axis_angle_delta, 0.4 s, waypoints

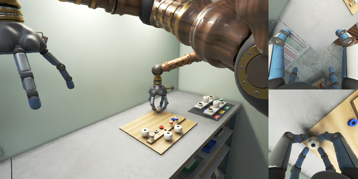R 733 -282 49, -1 -1 -100, -12 99 0, 56, tips 0 -38 179, 38 0 179, 0 38 179, -37 0 179. L 578 453 391, 0 0 -100, 0 -100 0, 195, tips 0 110 179, 110 0 179, 0 -110 179, -110 0 179. Base. Camera 95 468 501, 74 -61 -30, -65 -76 -5

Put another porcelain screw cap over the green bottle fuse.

right position: 0.0 0.0 -0.2; rotation: 0.14 -0.99 -0.06 0.1; gripper: 5.6; thumb: 0.0 0.0 0.0; index: 0.0 0.0 0.0; middle: 0.0 0.0 0.0; ring: 0.0 0.0 0.0
left position: 0.0 0.0 0.0; rotation: -0.66 -0.75 0.04 0.1
base: 0.0 0.0 0.0
